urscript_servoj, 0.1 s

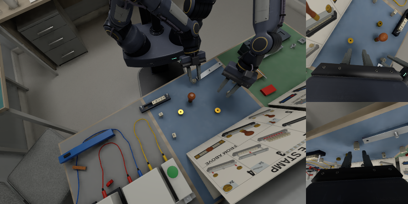R joints -48 51 16 115 91 -54 128, 371 116 45, 64 3 -77, -6 100 0, 32. L joints 3 23 -4 103 11 41 118, 496 200 98, 24 -40 -88, -72 -69 12, 32. Torso joints 440. Camera 734 -87 705, -40 -3 -92, 18 98 -12
servoj([-0.8340, 0.8919, 0.2776, 2.0009, 1.5806, -0.9400, 2.2321]) # right
rq_move(181) # right
servoj([0.0577, 0.3974, -0.0763, 1.8015, 0.1999, 0.7184, 2.0570]) # left
rq_move(181) # left
set_torso([0.440])

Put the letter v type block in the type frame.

servoj([-0.8394, 0.9227, 0.2628, 2.0072, 1.5380, -0.9326, 2.2843]) # right
